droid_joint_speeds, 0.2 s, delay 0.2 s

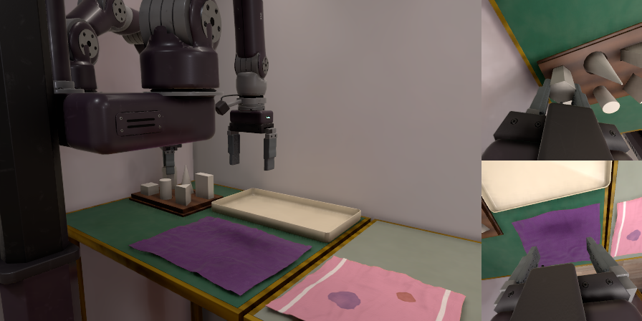R joints -15 20 33 119 0 9 15, 330 -118 194, 0 0 -100, 0 -100 0, 94. L joints 23 54 28 74 1 25 -54, 461 354 90, -1 -1 -100, -50 -86 1, 43. Torso joints 821. Base. Camera -338 -641 361, 75 63 -19, 64 -77 0

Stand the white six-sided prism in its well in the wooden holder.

[0.00, 0.00, 0.00, 0.00, 0.00, 0.00, 0.00, 0.00, 0.00, 0.06, 0.00, -0.04, 0.00, -0.03, 0.00, 0.64, 0.000, 0.000, 0.000, 0.00]
